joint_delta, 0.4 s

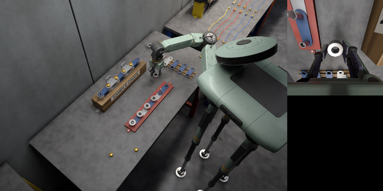R joints 46 104 -73 123 -70 96 -26, 585 122 65, 1 0 -100, 96 29 1, 42. Torso joints 598. Base. Camera -203 782 1259, 47 -33 -81, -58 -82 0

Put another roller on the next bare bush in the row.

R469549575571595493625491 B500500500
